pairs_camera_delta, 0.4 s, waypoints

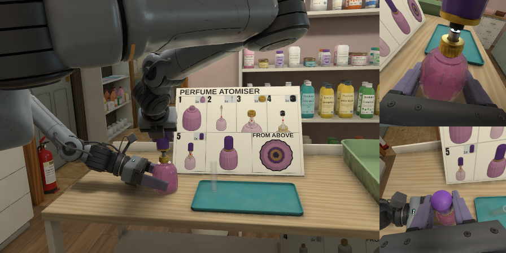R -77 27 950, 5 46 89, 100 -3 -4, 37. L -68 155 981, 95 29 -4, -12 25 -96, 75. Base. Camera 420, -4 -97 -24

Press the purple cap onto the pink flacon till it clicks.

R: position x=+2 y=+22 z=+6 rotation rx=+0.0 ry=+0.0 rz=+0.0 grip=-10 | L: position x=+0 y=+0 z=+0 grip=-10 | base forward=+0 left=+0 turn_left=+0.0
